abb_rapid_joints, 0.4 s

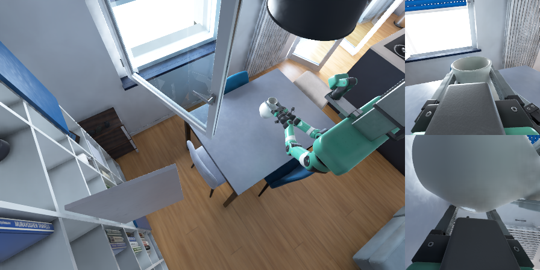R joints 2 13 58 -39 21 -53, 546 -167 927, 98 19 -6, 6 0 100, 59. L joints -42 30 52 81 33 -79, 543 -107 1017, 99 -15 -4, -15 -99 -2, 70. Torso joints 344. Base. Camera 50 914 2310, 36 -28 -89, -55 -84 4
T_ROB_R: MoveAbsJ [2.4,12.6,57.7,-39.3,21.0,-53.1], vmax, fine, tool0;
T_ROB_R: g_MoveTo 59.1;
T_ROB_L: MoveAbsJ [-41.6,29.6,52.0,81.2,33.3,-79.4], vmax, fine, tool0;
T_ROB_L: g_MoveTo 70.3;
Set_torso [344.3];
Set_base [0.0,0.0,0.0];

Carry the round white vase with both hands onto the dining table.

T_ROB_R: MoveAbsJ [2.3,13.1,55.8,-37.1,22.0,-55.6], vmax, fine, tool0;
T_ROB_R: g_MoveTo 59.0;
T_ROB_L: MoveAbsJ [-41.7,30.2,50.4,79.5,33.5,-76.9], vmax, fine, tool0;
T_ROB_L: g_MoveTo 61.2;
Set_torso [302.0];
